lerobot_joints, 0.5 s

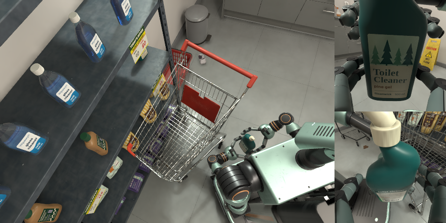R joints -25 -1 119 57 -97 0, 261 -35 727, -8 85 -53, 100 10 0, 106, tips 0 -62 146, 12 60 147, -12 61 147. L joints -21 -5 80 88 -84 -32, 261 -29 661, 11 -99 -1, -99 -11 0, 82, tips 0 51 146, 12 -49 147, -12 -49 147. Torso joints 613. Camera 41 387 1987, 43 -2 -90, -33 -93 -13
{"right_j1.pos": -24.8, "right_j2.pos": -1.2, "right_j3.pos": 118.7, "right_j4.pos": 57.3, "right_j5.pos": -97.4, "right_j6.pos": 0.3, "right_grip.pos": 84, "right_thumb_x.pos": 0.0, "right_thumb_y.pos": -62.2, "right_thumb_z.pos": 145.7, "right_index_x.pos": 11.5, "right_index_y.pos": 60.4, "right_index_z.pos": 146.9, "right_middle_x.pos": -11.5, "right_middle_y.pos": 60.7, "right_middle_z.pos": 146.9, "left_j1.pos": -21.4, "left_j2.pos": -4.9, "left_j3.pos": 79.7, "left_j4.pos": 88.1, "left_j5.pos": -83.6, "left_j6.pos": -31.7, "left_grip.pos": 65, "left_thumb_x.pos": 0.0, "left_thumb_y.pos": 50.8, "left_thumb_z.pos": 145.5, "left_index_x.pos": 11.5, "left_index_y.pos": -48.7, "left_index_z.pos": 146.7, "left_middle_x.pos": -11.5, "left_middle_y.pos": -48.5, "left_middle_z.pos": 146.6, "t1.pos": 613.0}

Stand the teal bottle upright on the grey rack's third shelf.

{"right_j1.pos": -24.2, "right_j2.pos": 19.0, "right_j3.pos": 123.3, "right_j4.pos": 75.3, "right_j5.pos": -90.0, "right_j6.pos": 9.1, "right_grip.pos": 84, "right_thumb_x.pos": 0.0, "right_thumb_y.pos": -62.9, "right_thumb_z.pos": 145.7, "right_index_x.pos": 11.5, "right_index_y.pos": 60.8, "right_index_z.pos": 146.9, "right_middle_x.pos": -11.5, "right_middle_y.pos": 61.1, "right_middle_z.pos": 146.8, "left_j1.pos": -22.4, "left_j2.pos": -4.7, "left_j3.pos": 82.4, "left_j4.pos": 88.9, "left_j5.pos": -83.0, "left_j6.pos": -30.2, "left_grip.pos": 54, "left_thumb_x.pos": 0.0, "left_thumb_y.pos": 24.9, "left_thumb_z.pos": 142.9, "left_index_x.pos": 11.5, "left_index_y.pos": -27.8, "left_index_z.pos": 144.8, "left_middle_x.pos": -11.5, "left_middle_y.pos": -25.5, "left_middle_z.pos": 144.6, "t1.pos": 613.3}
